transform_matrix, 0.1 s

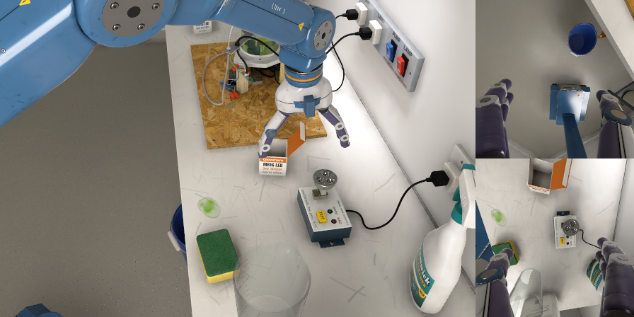R 621 -459 206, 9 -6 -99, 70 -71 11, 126, tips 0 -75 145, 12 74 147, -12 73 147. L 659 225 209, 0 0 -100, 0 -100 0, 126, tips 0 75 145, 12 -74 147, -12 -74 147. Camera 44 -731 764, 59 43 -69, 59 -81 0
right matrix: 0.711 0.697 0.093 0.621 0.703 -0.709 -0.056 -0.459 0.027 0.105 -0.994 0.206; gripper: 0.126; thumb: 0.000 -0.075 0.145; index: 0.012 0.074 0.147; middle: -0.012 0.073 0.147
left matrix: 1.000 0.000 -0.004 0.659 0.000 -1.000 0.000 0.225 -0.004 0.000 -1.000 0.209; gripper: 0.126; thumb: 0.000 0.075 0.145; index: 0.012 -0.074 0.147; middle: -0.012 -0.074 0.147

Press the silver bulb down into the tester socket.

right matrix: 0.710 0.698 0.093 0.622 0.703 -0.709 -0.056 -0.461 0.027 0.105 -0.994 0.206; middle: -0.012 0.074 0.147
